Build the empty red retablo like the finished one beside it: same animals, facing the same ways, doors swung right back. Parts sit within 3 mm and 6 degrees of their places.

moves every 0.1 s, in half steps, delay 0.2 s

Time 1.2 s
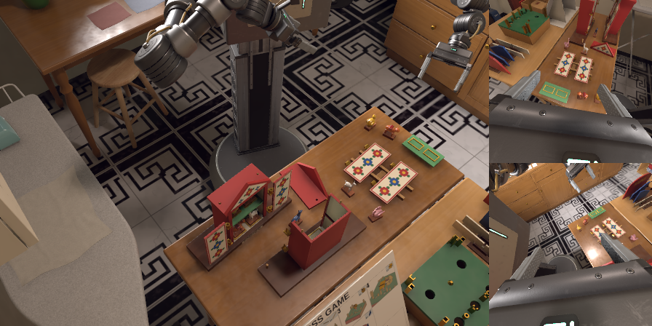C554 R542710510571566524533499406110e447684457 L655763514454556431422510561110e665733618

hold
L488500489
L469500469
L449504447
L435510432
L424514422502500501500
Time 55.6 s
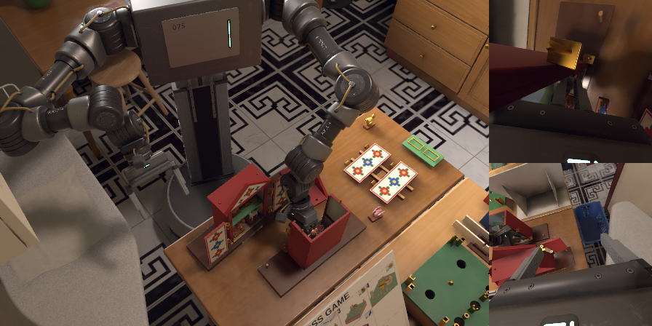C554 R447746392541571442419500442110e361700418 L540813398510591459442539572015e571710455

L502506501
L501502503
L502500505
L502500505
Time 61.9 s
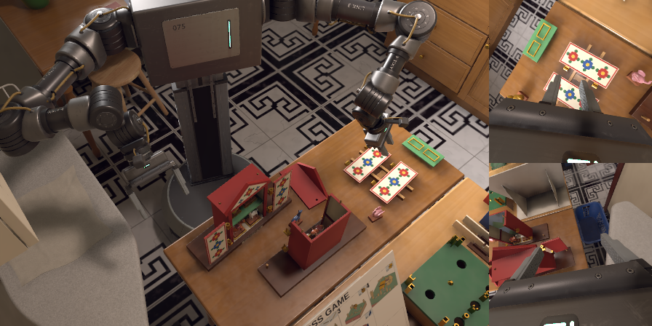C554 R447746392541571442419500442110e361700418 L621796475548588504467522408036e617696508

L599534557482418499500
L597536551482418499500
L592538540483422498500
L586538531483428498500
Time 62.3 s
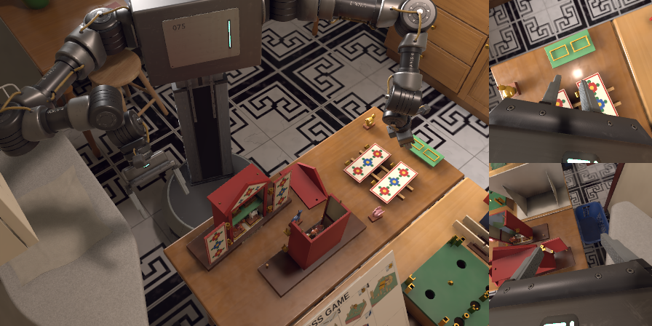C554 R448746392541571442419500442110e361700418 L641803487541589519524510403036e619700517

L569534515487444499500
L548528504489458499500
L525516496494478499500
L508506498498492499500
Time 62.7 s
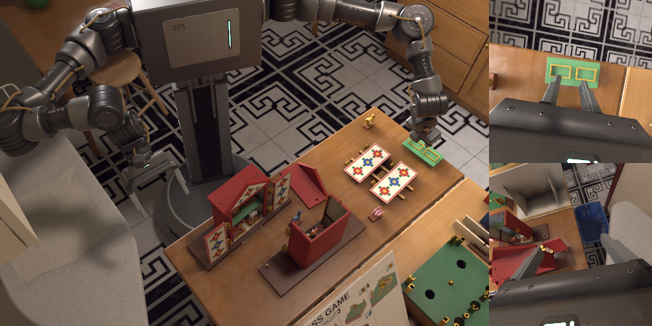C554 R448746392541571442419500442110e361700418 L655810491532591526562501422036e618706515

hold
hold
hold
L504518505
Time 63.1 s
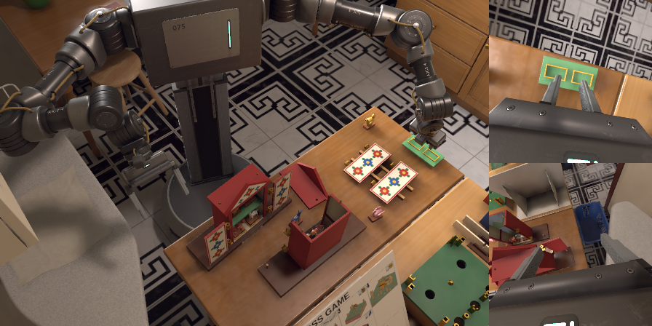C554 R447746392541571442419500442110e361700418 L656811491531591527565500424036e618707514

L509538509
L509548512
L509544509
L506534506
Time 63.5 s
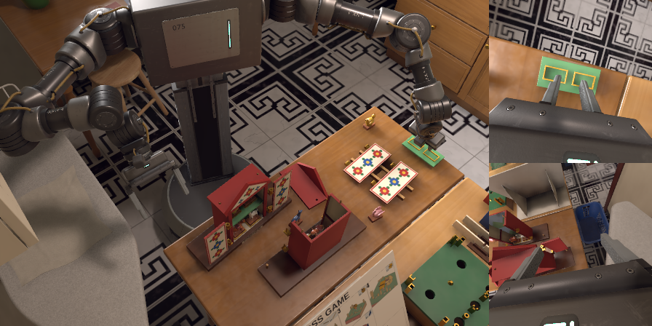C554 R447746392541571442419500442110e361700418 L658817492531591527565500424036e617711513

L505522503
hold
hold
L499500502
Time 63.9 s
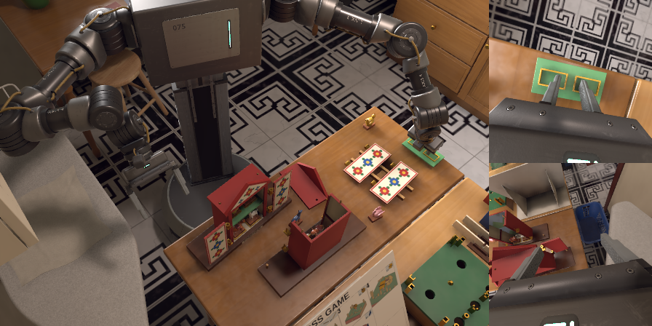C554 R447746392541571442419500442110e361700418 L659822493531591527565500424036e616715511

L499500502500502500477
hold
hold
hold
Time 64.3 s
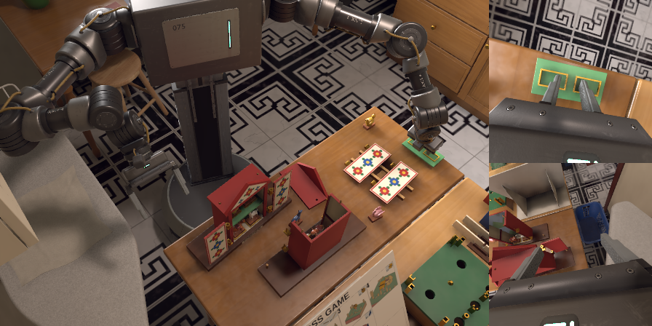C554 R447746392541571442419500442110e361700418 L659822493532591527564500423032e616715511

hold
hold
L500500500500500500492
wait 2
L498478499
L494454494497504501500
L476436482495512502500
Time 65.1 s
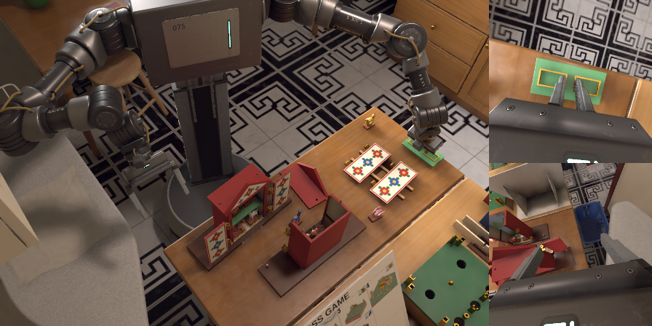C554 R447746392541571442419500442110e361700418 L659822493532591527564500423019e616714512

L454432468493522501500
L437436454491530500500
L426440443490534501500
L418444437489534503500
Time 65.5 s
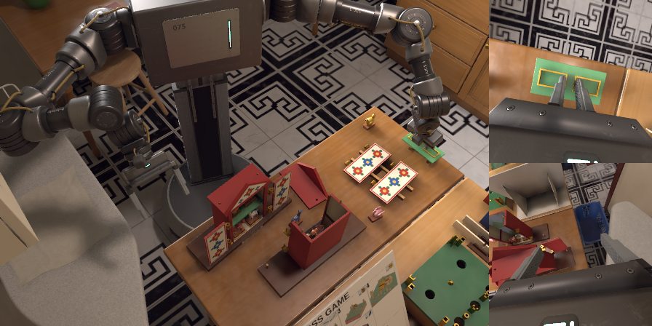C554 R448746392541571442419500442110e361700418 L653809488534592519555497417019e620704520

L416448437489534503500
L414450437487534502500
L413452438488534500500
L412452436488534500500
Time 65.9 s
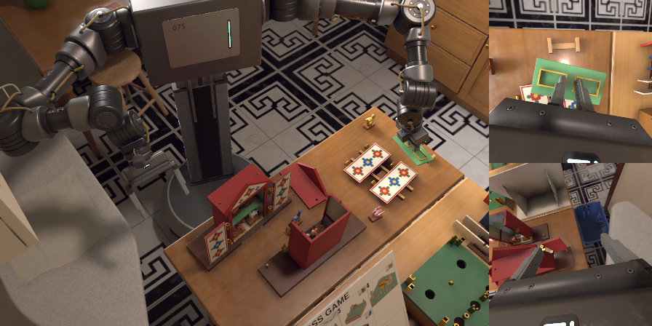C554 R448746392541571442419500442110e361700418 L636798476536593503534491406019e620700523

L411452433489534503500e496476470
L412456436489534503500
L410456435488536500500
L410456435488536500500
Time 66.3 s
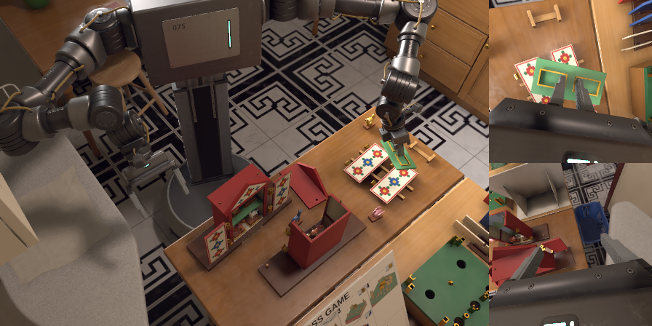C554 R448746392541571442419500442110e361700418 L618788463534593487510483402019e620696518

L410456435489534503500
L409458434489534503500
L407458433487534502500e482478449
L407458433488534500500e478476445
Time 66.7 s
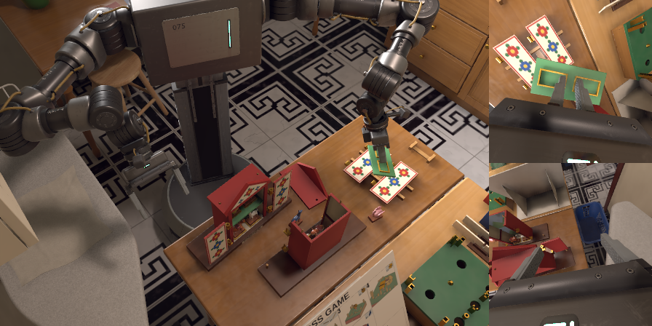C554 R447746392541571442419500442110e361700418 L600779449528592472486475404019e617693509

L409460434488534500500e477478446
L408462435488536500500e476484448
L407460433487536502500e476484452
L406464434489534503500e474490452
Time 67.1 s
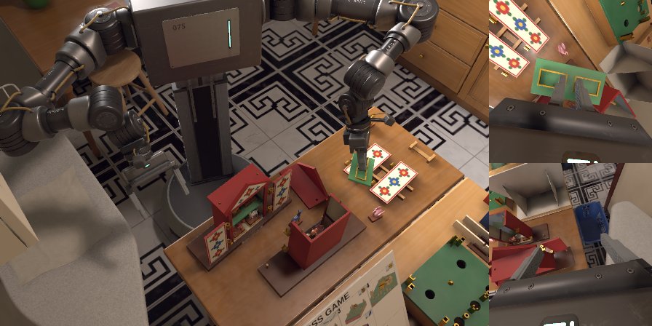C554 R447746392541571442419500442110e361700418 L581771436519589459464467413019e612688498

L405464432489534503500e471490450
L406468430487536502500e467492448
L408474431488534500500
L417488431488532500500
